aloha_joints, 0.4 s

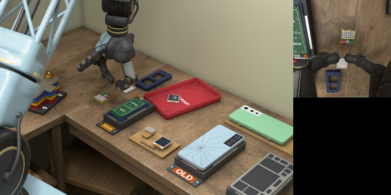R joints -8 45 15 96 -10 39 -56, 733 251 46, 1 8 -100, 14 99 8, 10, tips 0 -18 158, 30 123 159, 0 15 160, -30 124 158. Torso joints 475. Camera -268 -545 806, 70 47 -53, 57 -82 2
[-0.147, 0.785, 0.257, 1.668, -0.175, 0.682, -0.970, 0.06, 0.000, -0.018, 0.158, 0.030, 0.123, 0.159, 0.000, 0.015, 0.160, -0.030, 0.124, 0.158, 0.475]

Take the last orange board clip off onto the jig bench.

[0.058, 0.779, 0.440, 1.685, -0.286, 0.763, -1.501, 0.06, 0.000, -0.017, 0.157, 0.030, 0.124, 0.157, 0.000, 0.016, 0.160, -0.030, 0.125, 0.157, 0.475]
